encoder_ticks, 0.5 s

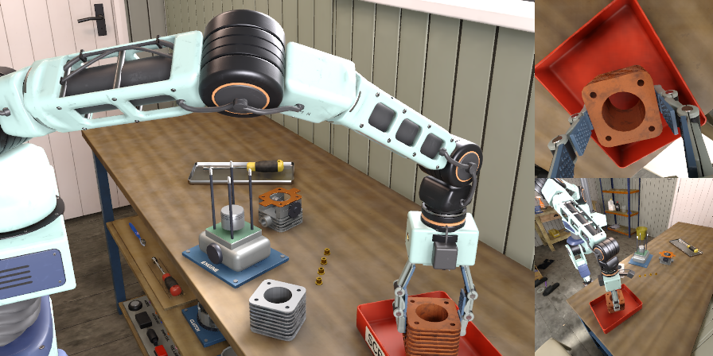R joints 41 73 44 68 -51 57 -54, 617 -198 76, 0 0 -100, 88 -47 0, 79. Torso joints 454. Base. Camera 97 -823 680, 33 85 -41, 93 -38 -3
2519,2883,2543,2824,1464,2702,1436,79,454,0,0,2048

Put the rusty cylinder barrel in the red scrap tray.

2509,2912,2528,2808,1458,2682,1435,100,454,0,0,2048
